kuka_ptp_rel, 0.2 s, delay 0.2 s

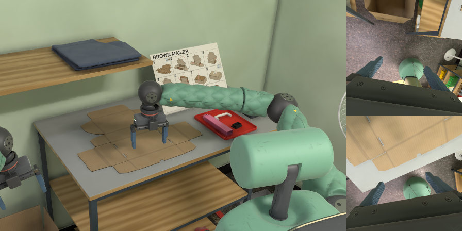R joints 98 21 -85 98 -82 97 -102, 733 80 128, 0 0 -100, 0 -100 0, 110. L joints -8 82 35 122 107 -107 39, 515 546 164, 6 -22 -97, 8 -97 23, 110. Torso joints 451. Base. Camera -507 529 972, 80 -35 -48, -37 -93 5

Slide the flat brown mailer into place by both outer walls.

L: PTP_REL {A1 4.64, A2 -0.68, A3 -4.55, A4 -0.56, A5 0.79, A6 0.51, A7 0.31}
